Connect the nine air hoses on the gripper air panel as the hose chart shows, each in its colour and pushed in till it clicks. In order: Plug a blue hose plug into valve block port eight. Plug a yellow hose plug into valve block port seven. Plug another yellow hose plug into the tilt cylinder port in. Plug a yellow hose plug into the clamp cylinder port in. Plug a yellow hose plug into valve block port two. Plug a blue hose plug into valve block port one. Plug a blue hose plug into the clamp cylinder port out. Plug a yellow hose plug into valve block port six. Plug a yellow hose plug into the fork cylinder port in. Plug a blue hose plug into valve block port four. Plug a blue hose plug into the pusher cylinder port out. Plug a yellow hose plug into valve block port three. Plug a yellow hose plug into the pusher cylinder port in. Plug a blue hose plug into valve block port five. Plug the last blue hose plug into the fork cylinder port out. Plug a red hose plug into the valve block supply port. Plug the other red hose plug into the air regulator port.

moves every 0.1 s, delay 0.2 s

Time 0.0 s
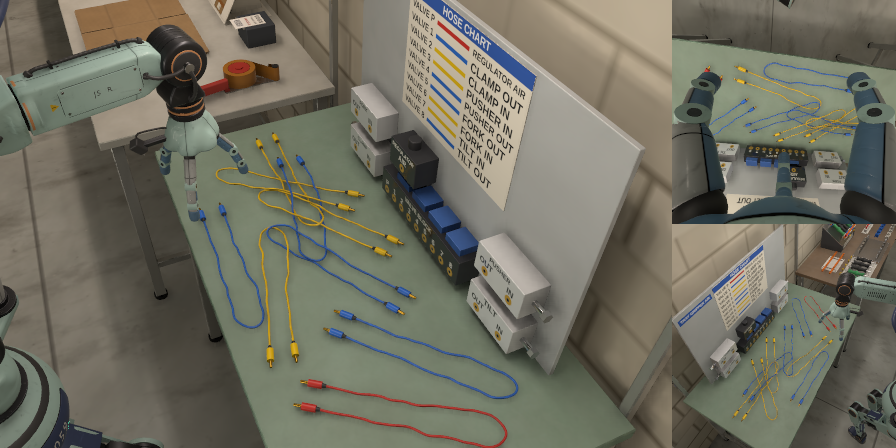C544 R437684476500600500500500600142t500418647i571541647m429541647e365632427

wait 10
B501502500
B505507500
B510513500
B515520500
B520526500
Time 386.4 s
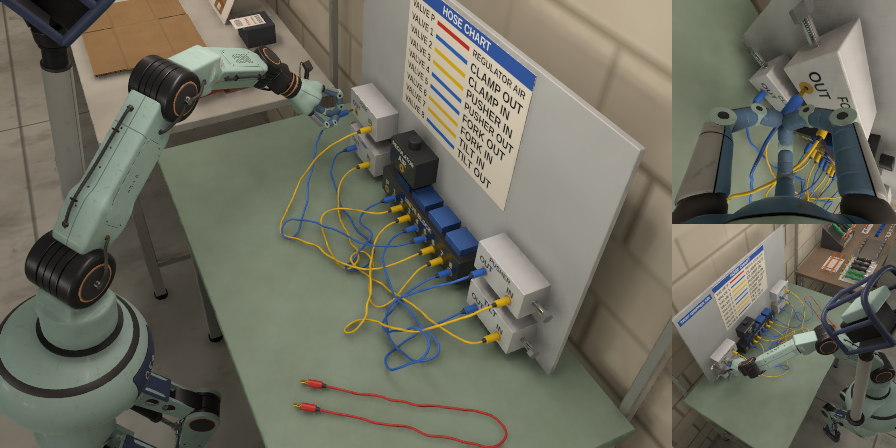C544 R499735601570568520557463426002t500490633i506503629m493507634e418662516

R504503499
R504503499
R504504498
R504504498
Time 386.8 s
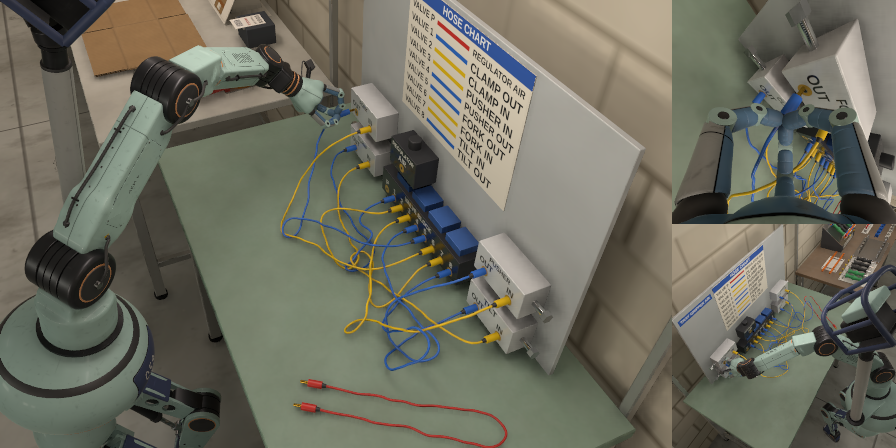C544 R500735602571568519555463425002t500490633i506503630m493506634e418663517

R504502500i498499499m507494494
R504500501t500506496i497499498m508493493
R505498502t500507496i497498498m509493493
R506498502
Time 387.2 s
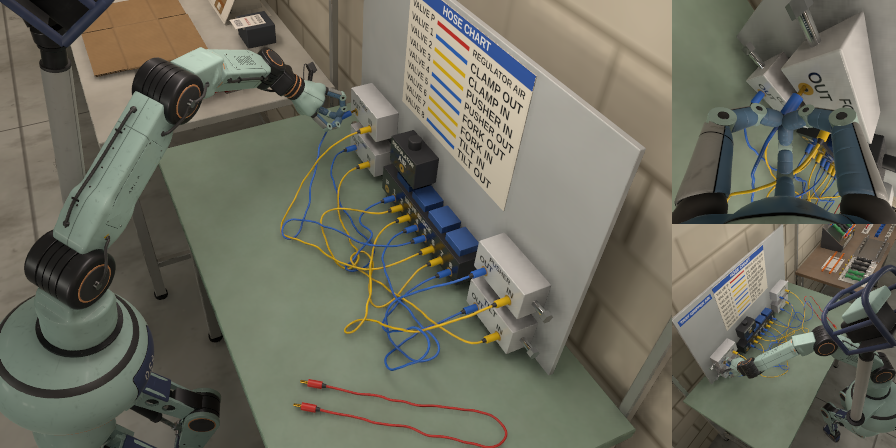C544 R501737601571568519556463426002t500490633i506503629m492506634e419664517

R501502500
R502503499
R502502500
hold
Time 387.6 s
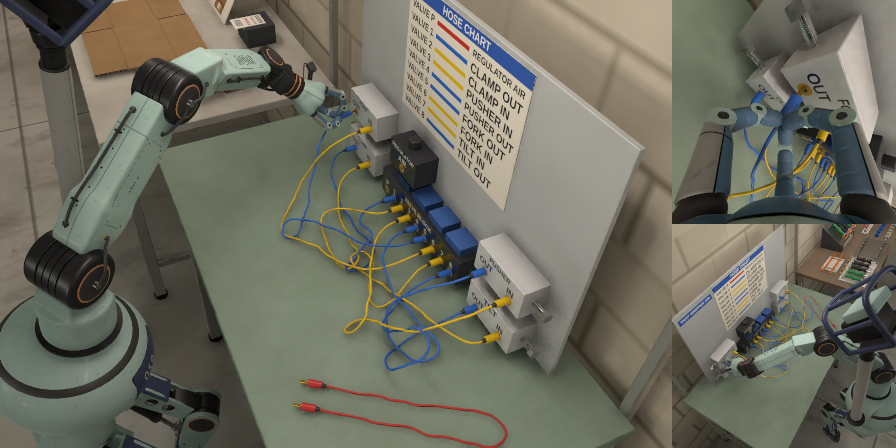C544 R501736601571568519556463426002t500490633i506503629m493506634e419664517

hold
hold
R502500500t500507495i495498497m510492491
R501500499t500508495i494497497m511491491
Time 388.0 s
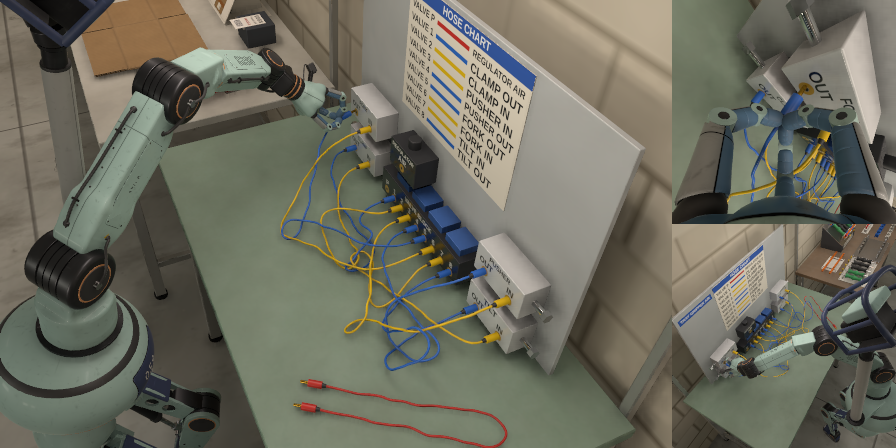C544 R501737601571568519556463426001t500490633i506503629m493507634e419664517

R499500499
R496500499t500508494
R494499498t500507496i497499498m508493493
R494499498500501500500
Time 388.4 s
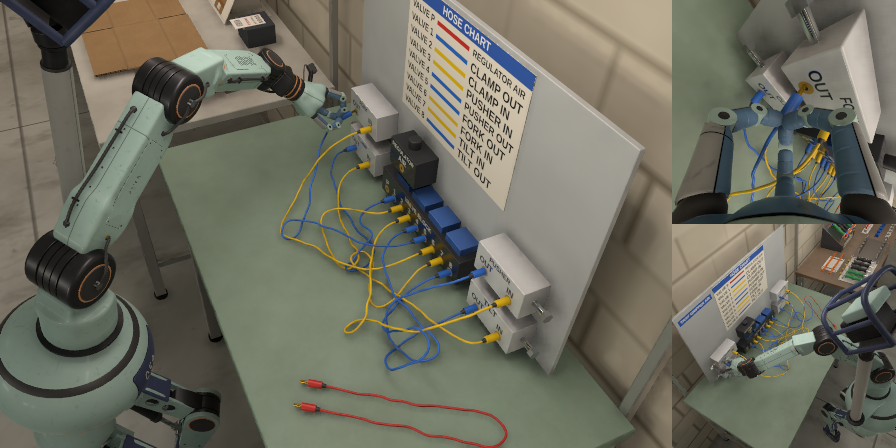C544 R501737601571568519556463426001t500490633i506503630m493506634e419663517

R496499499
R497499500i496498498
hold
hold
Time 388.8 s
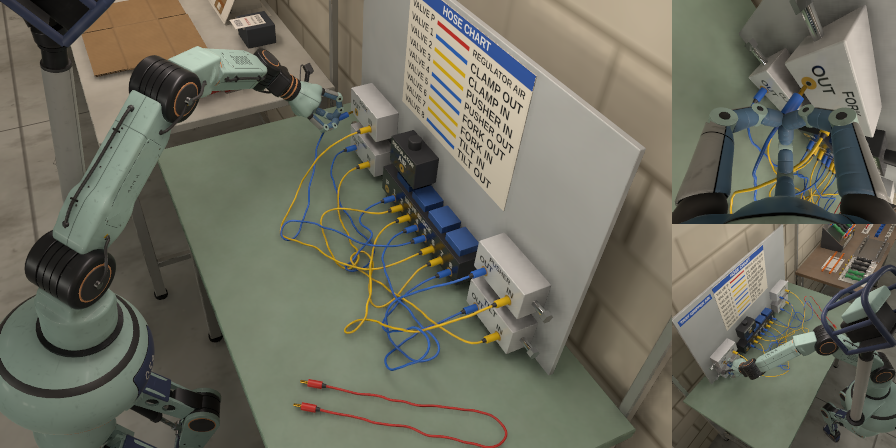C544 R499737600571568518555463425001t500491633i506503630m493507634e418662516

hold
R501499501501501500500
R501497502501503500500t500506496i497498498m508493493
R501497504500504500500
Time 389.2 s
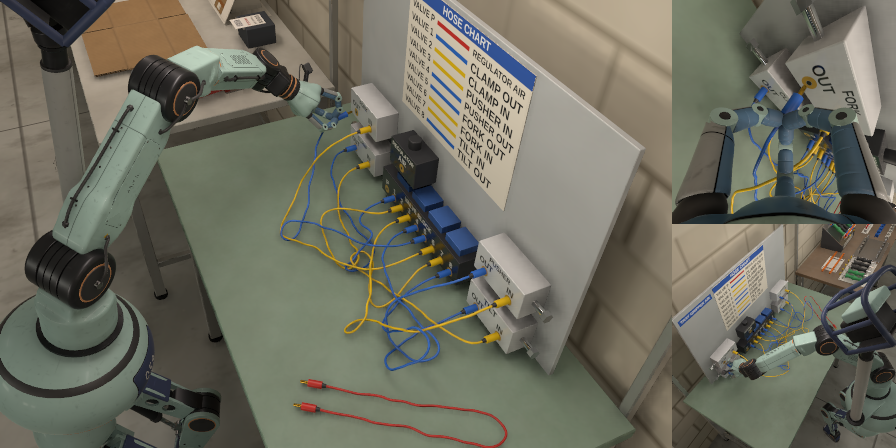C544 R498736600571568518555463425001t500491633i506503630m493507634e418662516

R501496505500504500500
R501498504500503500500i497499499m507493494
R502501501500502500500
R503503499t500505496
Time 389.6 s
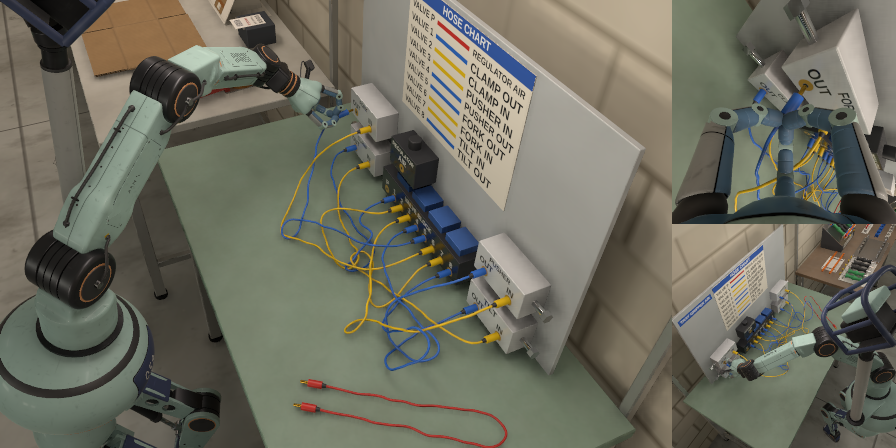C544 R499735601572568515551464422001t500491633i506503630m493507634e418664518

R504503498
R504503498
R503504499
R503503499
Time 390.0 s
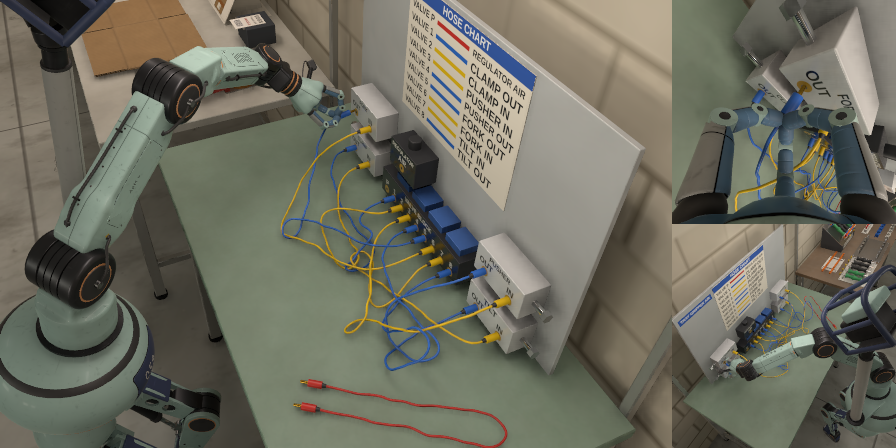C544 R500736601572568514550464421001t500491633i506503630m493507634e418665519

R504500500
R504498501
R504497502t500507496i497498498m509493493
R504498502500500499500i496498497m509493492
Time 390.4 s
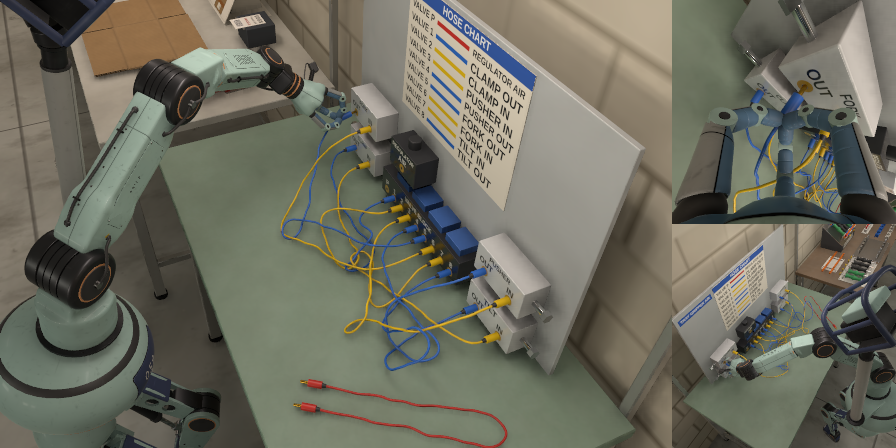C544 R501737601572568514550464421001t500490633i506503630m493506634e419666519

R501501500500500500500t500508495m510492492
R502502500
hold
hold
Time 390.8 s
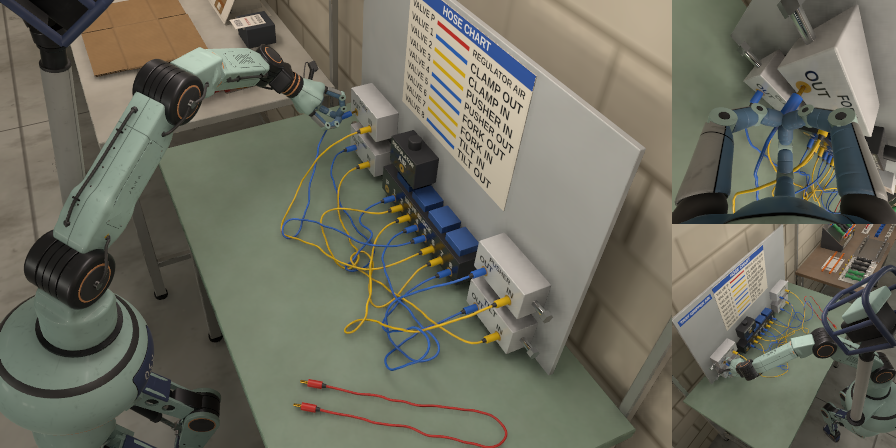C544 R501736601572568514550463421001t500490633i506503630m493507634e419665519

hold
hold
R501500500i495497497m511491491
R500500499t500509494i494497496m512491490
R497501498
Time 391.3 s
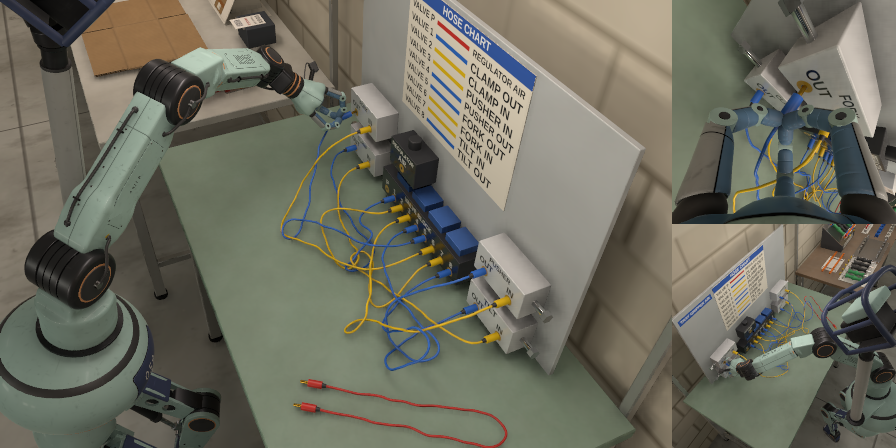C544 R501737601572568514550464421001t500490633i505503630m493507634e419666519

R495500498t500508495i495497497m510492491
R493499498t500507495i496498497m509492492
R493499498
R494499498
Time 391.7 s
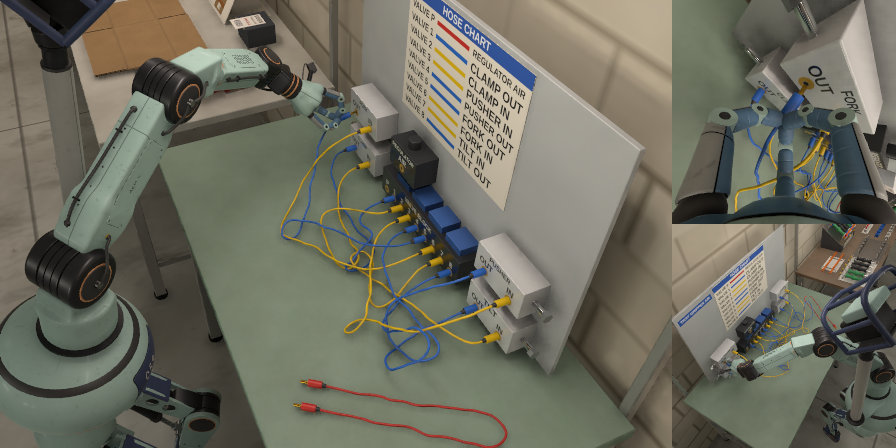C544 R500737600572568514550464421001t500491633i506503630m493507635e418664519

R496499499
hold
hold
hold
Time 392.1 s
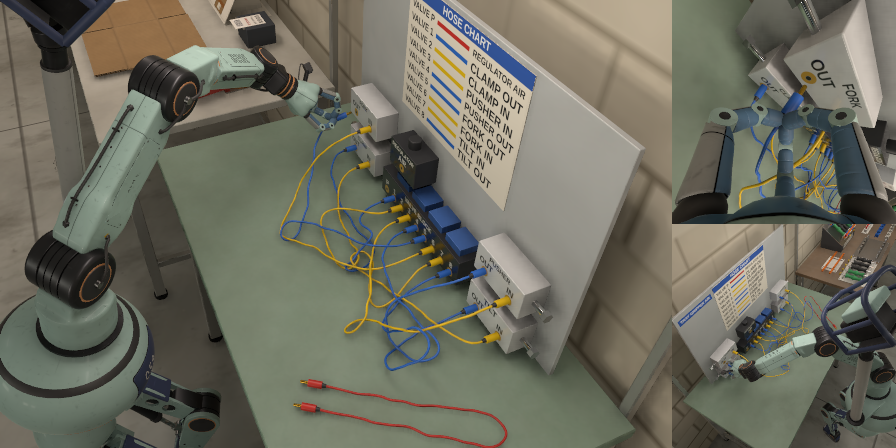C544 R498736599572568514550464421001t500491633i506503630m493507634e417663518

R500500501
R502499503500501500500t500506496i497499498m508493493
R503499505500502500500
R503499506500503500500
R503498505
R503500502i497499499m507493494
